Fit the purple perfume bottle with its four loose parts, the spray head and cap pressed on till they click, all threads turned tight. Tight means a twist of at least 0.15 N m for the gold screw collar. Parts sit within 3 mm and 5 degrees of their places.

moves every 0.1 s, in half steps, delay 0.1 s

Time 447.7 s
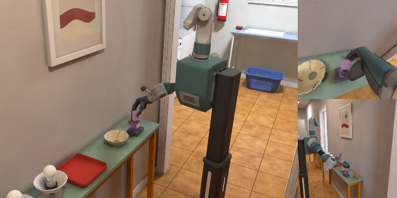C524 R491715688460589477454502589032t514522624i522570625m504569625r490543556l478541551e598661709

R501516497
R501514497
R503518497
R503522497t504544481m501480492
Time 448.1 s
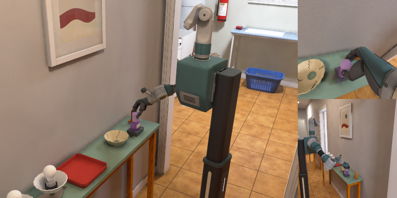C524 R491717688459588477454501589032t515522624i523570625m504569624r490543556l478541551e598662708

R503528497
R503530497
R503532497
R503536497
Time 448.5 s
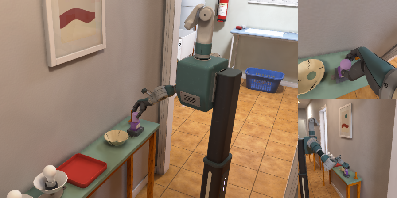C524 R492717688458588477454500589032t516522624i523569625m506569624r490543556l478541551e598662708

hold
hold
R502526495t502535488i499483495m500484495
R500518496499500496500t500512498i500494499m500494499
R500508496500502500500t500499500i499500500m499500500
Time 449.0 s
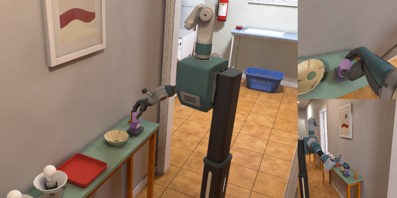C524 R492717688458588478454500589032t517522624i524569625m506569624r490543556l478541551e599663708

R500502496t500499500i499501500m500501500
R500500496500500500500t500499500i499502500m500502500
R500496496t500499500i499502500m500502500e502490506
R509480496t499495499i500506500m500506500r500499501l500499501
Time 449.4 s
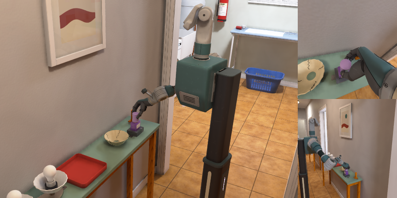C524 R492717688457588478454500589037t517518624i523571625m506570624r490543556l478541551e599663708

R518460495t499491499i500511500m500513500r500497503
R535444485t499487500i501515500m500517501r500498506l500499504
R550434475t499490500i500512500l501499504
R558436467i500506500r500500503l501499506
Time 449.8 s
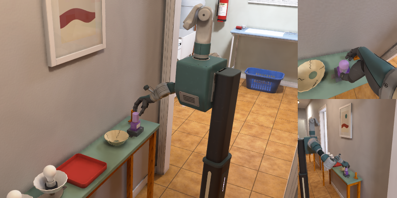C524 R495710687457588478454500589058t516510624i523583625m506583625r490540559l478540552e602659710

R559444463t499498500i500502500r500500502e540466509
R549458466m501500500r500500502l500500504e533470507
R536472476r500500502l500500502
R520486484r500500502
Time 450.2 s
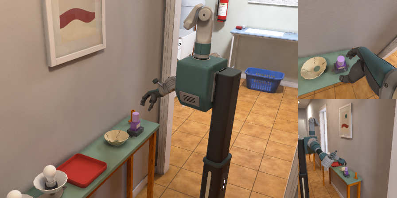C524 R507698680457588478454500589070t515504624i523589625m506590625r490540563l478539558e610652711

R511492489r500500502
hold
hold
hold
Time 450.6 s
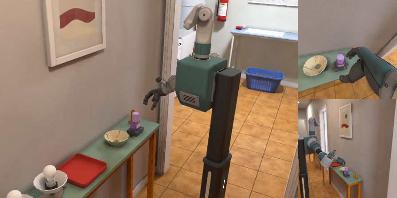C524 R511696678457588478454500589070t515504624i523589625m507589625r490540566l478539559e612651711

hold
hold
hold
hold
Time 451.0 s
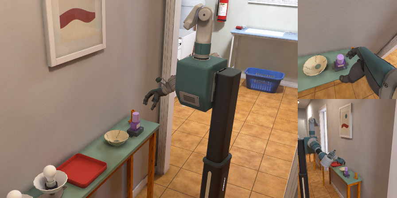C524 R510696678457588478454500589070t515504624i523589625m507589625r490540566l478539559e612651711

hold
hold
hold
hold
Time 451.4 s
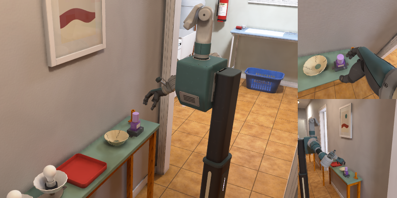C524 R510696678457588478454500589070t515504624i523589625m507589625r490540566l478539559e612651711

done
